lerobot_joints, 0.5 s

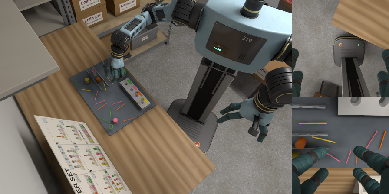R joints -43 43 43 129 -129 84 114, 327 -469 121, 31 -10 -95, 37 93 2, 36, tips 19 -26 131, 19 26 131, -19 27 131, -19 -27 131. L joints 102 37 -76 101 -76 109 -22, 434 126 371, 0 0 -100, 0 -100 0, 112, tips 19 66 131, 19 -66 131, -19 -66 131, -19 66 131. Torso joints 783. Base. Camera 830 -38 965, -48 -22 -85, -48 88 4
{"right_j1.pos": -43.1, "right_j2.pos": 42.7, "right_j3.pos": 42.8, "right_j4.pos": 129.5, "right_j5.pos": -128.8, "right_j6.pos": 84.5, "right_j7.pos": 114.4, "right_grip.pos": 32, "right_thumb_x.pos": 18.6, "right_thumb_y.pos": -26.2, "right_thumb_z.pos": 131.1, "right_index_x.pos": 18.6, "right_index_y.pos": 26.3, "right_index_z.pos": 131.3, "right_middle_x.pos": -18.6, "right_middle_y.pos": 26.8, "right_middle_z.pos": 131.1, "right_ring_x.pos": -18.6, "right_ring_y.pos": -26.5, "right_ring_z.pos": 130.8, "left_j1.pos": 102.1, "left_j2.pos": 37.4, "left_j3.pos": -75.9, "left_j4.pos": 101.4, "left_j5.pos": -75.6, "left_j6.pos": 108.7, "left_j7.pos": -22.4, "left_grip.pos": 100, "left_thumb_x.pos": 18.6, "left_thumb_y.pos": 66.1, "left_thumb_z.pos": 131.0, "left_index_x.pos": 18.6, "left_index_y.pos": -66.1, "left_index_z.pos": 131.0, "left_middle_x.pos": -18.6, "left_middle_y.pos": -66.1, "left_middle_z.pos": 131.0, "left_ring_x.pos": -18.6, "left_ring_y.pos": 66.2, "left_ring_z.pos": 131.0, "t1.pos": 783.2, "forward.pos": 0.0, "left.pos": 0.0, "turn_left.pos": 0.0}

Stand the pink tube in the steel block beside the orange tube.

{"right_j1.pos": -38.7, "right_j2.pos": 46.2, "right_j3.pos": 48.7, "right_j4.pos": 104.3, "right_j5.pos": -128.3, "right_j6.pos": 79.1, "right_j7.pos": 109.4, "right_grip.pos": 33, "right_thumb_x.pos": 18.6, "right_thumb_y.pos": -26.1, "right_thumb_z.pos": 131.0, "right_index_x.pos": 18.6, "right_index_y.pos": 26.4, "right_index_z.pos": 131.3, "right_middle_x.pos": -18.6, "right_middle_y.pos": 26.9, "right_middle_z.pos": 131.0, "right_ring_x.pos": -18.6, "right_ring_y.pos": -26.6, "right_ring_z.pos": 130.8, "left_j1.pos": 102.1, "left_j2.pos": 37.4, "left_j3.pos": -75.9, "left_j4.pos": 101.4, "left_j5.pos": -75.6, "left_j6.pos": 108.8, "left_j7.pos": -22.4, "left_grip.pos": 100, "left_thumb_x.pos": 18.6, "left_thumb_y.pos": 66.1, "left_thumb_z.pos": 131.0, "left_index_x.pos": 18.6, "left_index_y.pos": -66.1, "left_index_z.pos": 131.0, "left_middle_x.pos": -18.6, "left_middle_y.pos": -66.1, "left_middle_z.pos": 131.0, "left_ring_x.pos": -18.6, "left_ring_y.pos": 66.2, "left_ring_z.pos": 131.0, "t1.pos": 782.9, "forward.pos": 0.0, "left.pos": 0.0, "turn_left.pos": 0.0}
